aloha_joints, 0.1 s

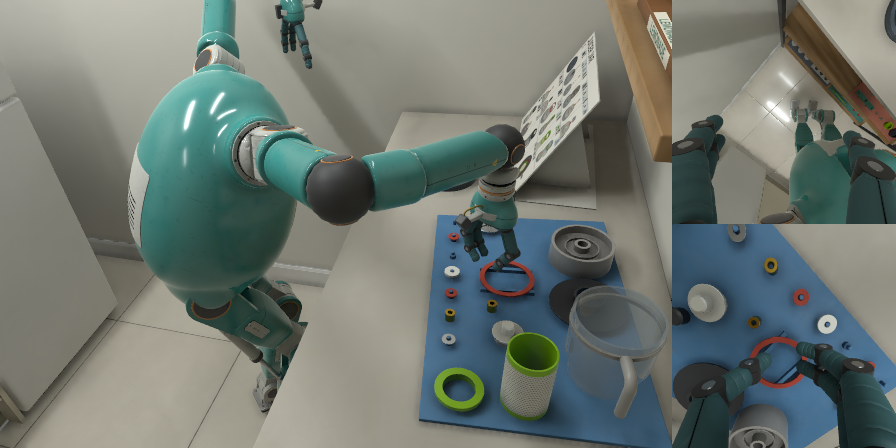R joints 101 120 -85 111 106 -81 -88, 364 -507 90, -1 0 -100, -19 98 0, 26, tips 0 -22 145, 12 21 146, -12 21 146. L joints 153 95 -85 131 -45 102 -19, 287 236 278, 0 0 -100, 0 -100 0, 126, tips 0 75 145, 12 -74 147, -12 -74 147. Torso joints 415. Base. Camera -142 -1112 767, 27 75 -60, 91 -40 -9
[2.669, 1.663, -1.481, 2.280, -0.780, 1.776, -0.328, 1.00, 0.000, 0.075, 0.145, 0.012, -0.074, 0.147, -0.012, -0.074, 0.147, 1.763, 2.090, -1.489, 1.933, 1.852, -1.405, -1.544, 0.21, 0.000, -0.022, 0.145, 0.012, 0.021, 0.146, -0.012, 0.021, 0.146, 0.415, 0.000, 0.000, 0.000]

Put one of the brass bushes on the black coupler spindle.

[2.669, 1.662, -1.481, 2.280, -0.781, 1.776, -0.328, 1.00, 0.000, 0.075, 0.145, 0.012, -0.074, 0.147, -0.012, -0.074, 0.147, 1.713, 2.134, -1.544, 1.878, 1.849, -1.342, -1.786, 0.21, 0.000, -0.022, 0.145, 0.012, 0.022, 0.146, -0.012, 0.022, 0.146, 0.415, 0.000, 0.000, 0.000]
